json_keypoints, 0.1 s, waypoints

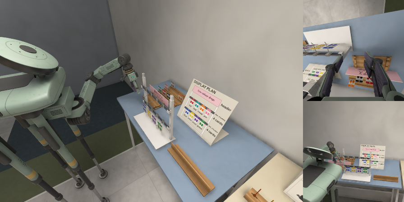R 646 101 195, 20 -22 -95, -6 97 -24, 59. Base. Camera 499 -782 747, 22 77 -60, 95 -32 -7
{"arm": {"points": [622.0, 128.2, 310.0, 647.8, 63.1, 204.8, 643.3, 139.9, 186.0]}, "base": [0.0, 0.0, 0.000]}

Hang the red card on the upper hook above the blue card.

{"arm": {"points": [650.5, 146.3, 288.6, 689.9, 90.9, 182.1, 683.7, 168.6, 168.7]}, "base": [-0.3, -0.1, 0.000]}
